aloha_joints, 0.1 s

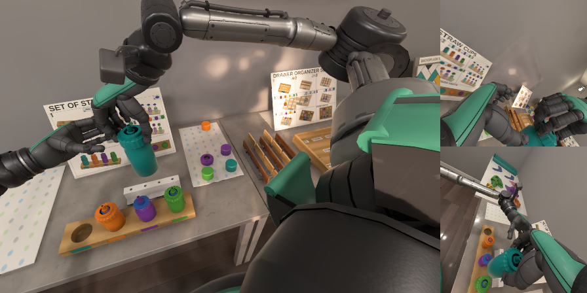R joints 115 66 -97 128 92 -62 27, 396 -125 375, -1 1 -100, 79 62 0, 50, tips 15 11 124, 21 74 125, 4 77 125, -12 72 121, -27 71 109. L joints 49 20 -48 75 128 -54 12, 480 -97 348, -60 -80 -1, -80 60 0, 84, tips 15 3 124, 21 -96 125, 4 -96 125, -12 -97 122, -27 -94 107. Torso joints 388. Base. Head -44 42. Camera 66 -59 612, 52 -51 -68, -70 -72 1
[0.862, 0.348, -0.836, 1.315, 2.240, -0.942, 0.205, 0.87, 0.015, 0.003, 0.124, 0.021, -0.096, 0.125, 0.004, -0.096, 0.125, -0.012, -0.097, 0.122, -0.027, -0.094, 0.107, 2.007, 1.156, -1.696, 2.235, 1.599, -1.084, 0.478, 0.52, 0.015, 0.011, 0.124, 0.021, 0.074, 0.125, 0.004, 0.077, 0.125, -0.012, 0.072, 0.121, -0.027, 0.071, 0.109, 0.388, 0.000, 0.000, 0.000, -0.773, 0.741]

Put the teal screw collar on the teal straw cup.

[0.870, 0.279, -0.852, 1.264, 2.217, -0.909, 0.195, 0.87, 0.015, 0.003, 0.124, 0.021, -0.096, 0.125, 0.004, -0.095, 0.125, -0.012, -0.096, 0.121, -0.028, -0.097, 0.105, 2.009, 1.176, -1.689, 2.075, 1.776, -1.093, 0.142, 0.37, 0.016, 0.034, 0.120, 0.020, 0.062, 0.123, 0.004, 0.068, 0.123, -0.012, 0.070, 0.121, -0.027, 0.071, 0.109, 0.389, 0.000, 0.000, 0.000, -0.771, 0.741]
